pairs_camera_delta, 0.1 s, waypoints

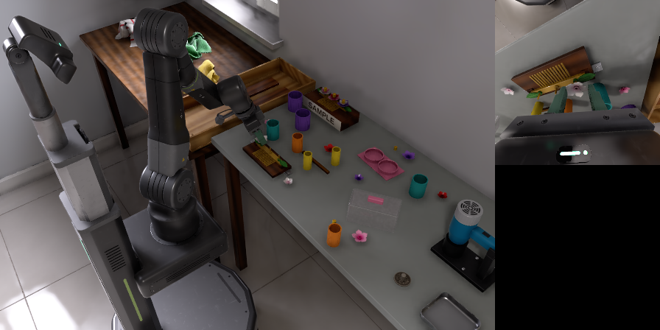R 45 -96 1570, 40 59 70, -28 -65 71, 40. Base. Camera 1068, -5 -73 -69

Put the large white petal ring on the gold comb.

position x=+0 y=+2 z=+1 rotation rx=-0.1 ry=+0.5 rz=+0.4 grip=-5 | base forward=+0 left=+0 turn_left=+0.0
